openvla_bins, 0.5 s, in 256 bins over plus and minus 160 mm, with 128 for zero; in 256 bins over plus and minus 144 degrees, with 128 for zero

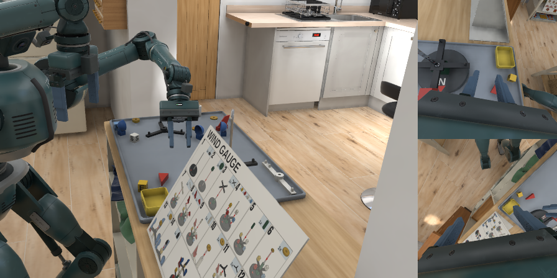R -277 -71 877, -4 91 41, 28 -39 88, 110. L -80 11 1153, 5 95 -30, -99 2 -12, 36. Base. Camera 1450, 4 -91 -41

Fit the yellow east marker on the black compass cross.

128 128 128 128 128 128 255 60 165 103 128 134 131 84 128 128 128
